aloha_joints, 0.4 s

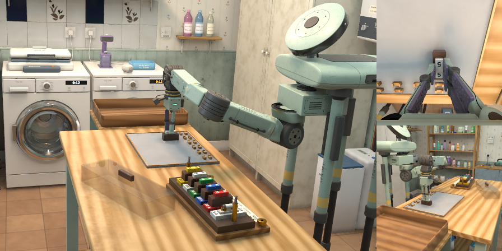R joints -16 110 80 99 68 96 -88, 612 -295 56, 0 1 -100, 2 -100 -1, 15. Torso joints 603. Base. Camera 1213 1740 708, -30 -91 -28, -95 30 6
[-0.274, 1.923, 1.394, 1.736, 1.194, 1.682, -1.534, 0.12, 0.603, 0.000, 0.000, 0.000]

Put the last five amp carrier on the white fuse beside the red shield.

[-0.355, 1.977, 1.306, 1.724, 1.125, 1.754, -1.488, 0.07, 0.603, 0.000, 0.000, 0.000]
